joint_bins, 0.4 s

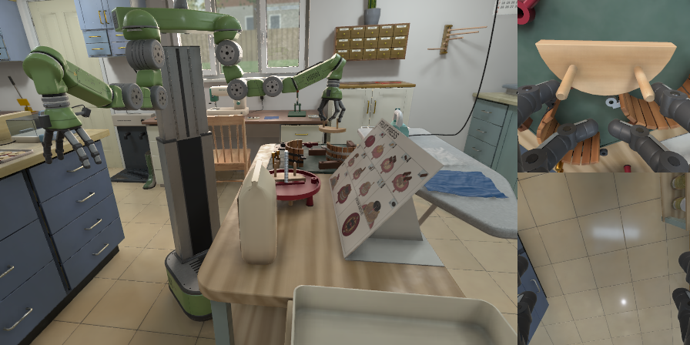R joints 48 4 83 31 107 162 26, 393 -547 217, 0 0 -100, 84 55 0, 126, tips 18 -74 147, 18 74 147, -18 74 147, -18 -74 147. L joints 47 12 70 33 85 -165 -133, 436 521 186, 5 -16 -99, 97 26 0, 75, tips 18 46 146, 18 -44 146, -18 -12 143, -18 12 143. Torso joints 816. Base. Camera 1333 -580 462, -75 55 -37, 60 80 -3

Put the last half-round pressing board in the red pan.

128 128 128 128 128 128 128 255 128 128 128 128 128 128 128 128 128 128 128 128 90 102 169 120 117 144 174 121 128 128 128 128 128 128 128 128 128 128 128 128 128 128 128 128
